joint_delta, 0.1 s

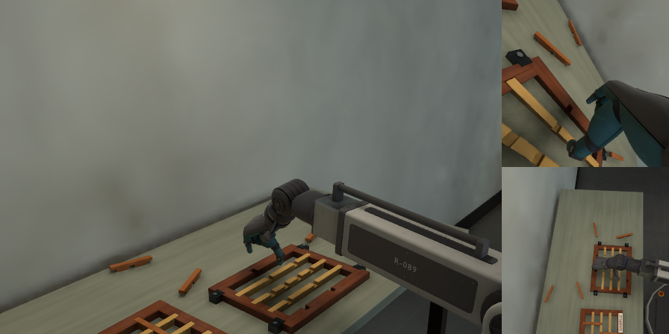R joints 6 93 54 -10 -53 -14, 696 -97 68, 4 -32 -95, 100 8 1, 49, tips 15 1 122, 15 93 121, 6 37 87, -9 32 78, -19 32 70. Torso joints 554. Base. Camera -145 821 687, 66 -69 -30, -72 -69 0

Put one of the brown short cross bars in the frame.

R479497525527517451488t500510500i500495501m500500500r500500500l501500500 B500500500
